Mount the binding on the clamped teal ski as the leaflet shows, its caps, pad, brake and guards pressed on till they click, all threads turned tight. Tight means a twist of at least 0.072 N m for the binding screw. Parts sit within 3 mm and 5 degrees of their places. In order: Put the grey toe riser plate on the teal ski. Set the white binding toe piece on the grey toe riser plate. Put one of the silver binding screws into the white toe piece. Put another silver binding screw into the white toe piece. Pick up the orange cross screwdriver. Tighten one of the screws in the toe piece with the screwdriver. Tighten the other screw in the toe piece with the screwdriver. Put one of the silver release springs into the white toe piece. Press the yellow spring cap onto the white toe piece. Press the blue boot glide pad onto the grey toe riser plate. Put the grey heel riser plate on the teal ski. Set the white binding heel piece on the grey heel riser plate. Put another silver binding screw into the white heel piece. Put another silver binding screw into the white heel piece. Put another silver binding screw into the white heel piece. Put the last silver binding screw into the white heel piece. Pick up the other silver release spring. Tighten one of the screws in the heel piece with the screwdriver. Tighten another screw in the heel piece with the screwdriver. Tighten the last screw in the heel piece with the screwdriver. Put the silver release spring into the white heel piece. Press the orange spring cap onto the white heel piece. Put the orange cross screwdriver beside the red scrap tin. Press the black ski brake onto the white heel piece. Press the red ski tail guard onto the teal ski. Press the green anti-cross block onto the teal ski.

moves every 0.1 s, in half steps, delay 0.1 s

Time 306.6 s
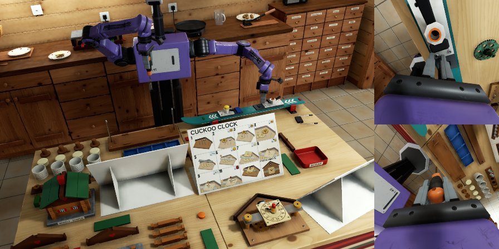C535 R439667625500600500475500403033e364632656 L597748662498600501471501404014e577694742

L408472413500530500500
L398486406500532500500
L397496404500532500500
L395498403498532499500
L395500403497534500500
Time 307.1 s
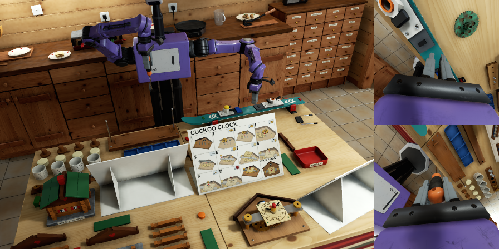C535 R439667625500600500475500403033e364632656 L580743646499600502454501411014e581687729

L394500402497534500500
L395502403499534502500
L396500402499532502500
L396500402497532500500
L395500400497534500500
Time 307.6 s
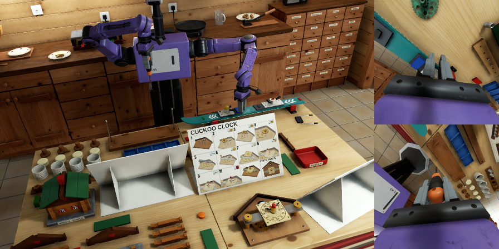C535 R439667625500600500475500403033e364632656 L559743626500600502434501425014e579674705

L394500402497534500500e446474382
L395500400497534500500e438484386
L395504400497532500500e430492390
L396510402497532500500e424502395
L403532409497534500500e422520401
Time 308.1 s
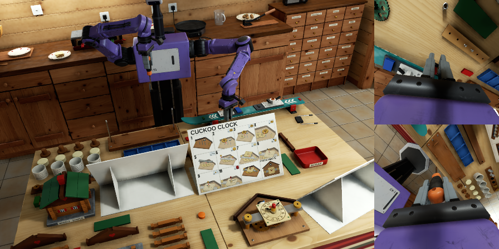C535 R439667625500600500475500403033e364632656 L538743605500600501418501442014e568668681

L415556420497532500500
L441578445497526500500
L469582469497518500500
L490562487
L498534496
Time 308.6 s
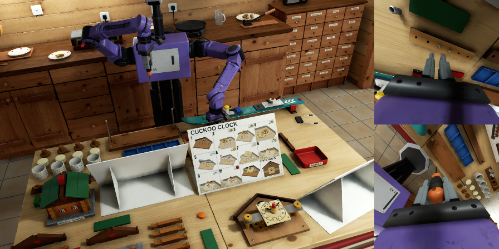C535 R438667625500600500475500403033e364632656 L522754591501600501408501460014e554674664

hold
hold
hold
hold
L503500500500500500503
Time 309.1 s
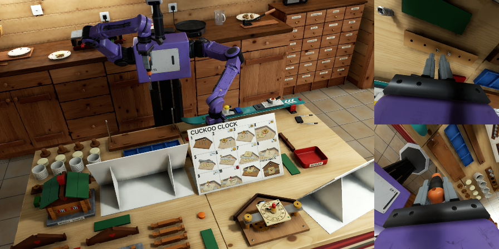C535 R439667625500600500475500403033e364632656 L521758590500600500408500462014e554676663

hold
hold
hold
L500508500
L500522500
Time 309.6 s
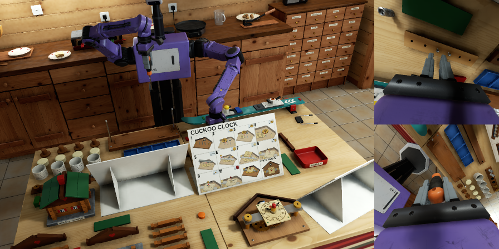C535 R439667625500600500475500403033e364632656 L522758590500600500408500462017e554676663

L499532502
L499534502
L499530502
L500526500
L500518500
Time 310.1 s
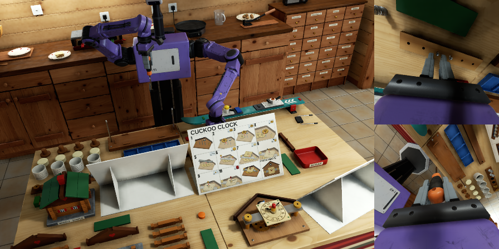C535 R439667625500600500475500403033e364632656 L521764591500600500408500462017e553678662

hold
hold
hold
hold
L500500500500500500482
hold
